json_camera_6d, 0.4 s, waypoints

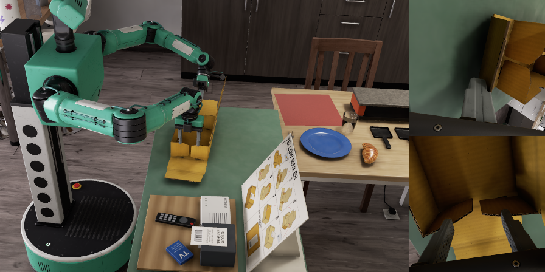R -61 23 1892, -2 81 59, 98 13 -14, 63. L -21 -156 2202, -14 98 -16, -7 -17 -98, 0. Base. Camera 1208, 4 -81 -58
{"right": {"position": [-0.061, 0.023, 1.892], "rotation": [0.187, -0.575, 0.797, 0.982, 0.129, -0.137], "gripper": 0.063}, "left": {"position": [-0.021, -0.156, 2.202], "rotation": [0.988, 0.124, -0.091, -0.069, -0.173, -0.983], "gripper": 0.000}, "base": [0.000, 0.000, 0.000]}

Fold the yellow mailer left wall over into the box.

{"right": {"position": [-0.062, 0.037, 1.900], "rotation": [0.188, -0.570, 0.800, 0.981, 0.146, -0.126], "gripper": 0.065}, "left": {"position": [-0.022, -0.162, 2.184], "rotation": [0.988, 0.124, -0.090, -0.069, -0.168, -0.983], "gripper": 0.000}, "base": [0.000, 0.000, 0.000]}
